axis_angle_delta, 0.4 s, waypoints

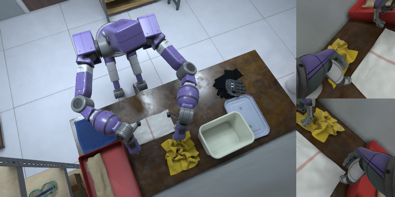R 651 -97 65, -29 -5 -96, 94 16 -30, 32, tips 15 23 124, 24 70 125, 6 70 125, -10 40 66. L 662 152 61, -29 4 -96, -90 33 29, 32, tips 15 -24 124, 24 -71 125, 6 -70 125, -10 -40 66. Base. Camera 817 -68 1200, -33 11 -94, 33 95 0

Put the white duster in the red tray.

right position: -2.9 0.2 3.0; rotation: 0.09 -0.25 0.96 20.7; gripper: 3.9; thumb: 0.0 -0.4 0.0; index: 0.0 0.4 0.0; middle: 0.0 0.3 0.0; ring: 0.0 0.0 0.0
left position: -0.7 -0.1 2.4; rotation: -0.04 -0.34 -0.94 17.1; gripper: 3.9; thumb: 0.0 0.5 0.0; index: 0.0 -0.3 0.0; middle: 0.0 -0.4 0.0; ring: 0.0 0.0 0.0
base: 0.0 0.0 0.0
